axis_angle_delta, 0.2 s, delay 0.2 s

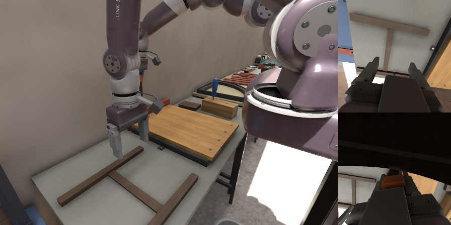R 600 57 212, 19 6 -98, 34 -94 1, 46. L 375 285 134, 1 0 -100, -1 -100 0, 84. Base. Camera 59 528 406, 55 -72 -41, -80 -60 -1

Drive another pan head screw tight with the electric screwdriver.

right position: 0.0 0.0 -0.9; rotation: -0.05 0.93 -0.37 0.1; gripper: 3.6
left position: 0.1 0.0 0.0
base: 0.0 0.0 0.0
